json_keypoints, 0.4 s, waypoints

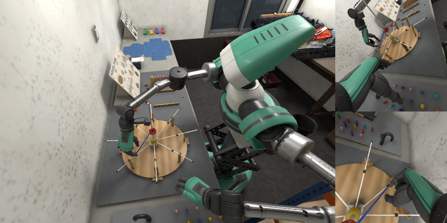R 608 97 132, -19 -21 -96, 38 88 -27, 14, tips 15 26 124, 16 65 125, 6 44 74, -9 40 66, -21 39 60. L 378 349 177, 0 1 -100, -57 82 1, 96, tips 15 12 123, 21 -106 124, 4 -106 125, -12 -107 122, -28 -104 102. Base. Camera 494 516 826, -8 -68 -73, -99 14 -2
{"right": {"points": [630.6, 122.6, 247.1, 601.9, 82.0, 136.6, 614.7, 111.7, 127.4], "thumb": [14.9, 25.7, 124.5], "index": [15.5, 64.9, 124.6], "middle": [6.5, 43.8, 73.9], "ring": [-9.4, 40.2, 65.6], "little": [-20.9, 38.6, 59.9]}, "left": {"points": [378.3, 348.6, 297.0, 345.3, 397.0, 177.3, 411.4, 301.7, 176.7], "thumb": [15.1, 12.0, 123.1], "index": [21.1, -105.7, 124.2], "middle": [4.0, -106.2, 125.3], "ring": [-12.5, -106.9, 121.6], "little": [-28.1, -104.4, 102.2]}, "base": [0.0, 0.0, 0.000]}

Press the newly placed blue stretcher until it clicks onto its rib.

{"right": {"points": [630.8, 121.2, 244.9, 601.4, 78.8, 135.0, 615.2, 110.9, 125.0], "thumb": [15.0, 25.5, 124.5], "index": [14.5, 70.2, 126.3], "middle": [6.4, 43.9, 73.4], "little": [-20.7, 38.6, 59.9]}, "left": {"points": [378.9, 348.5, 296.6, 345.7, 396.9, 176.9, 411.8, 301.5, 176.3]}}
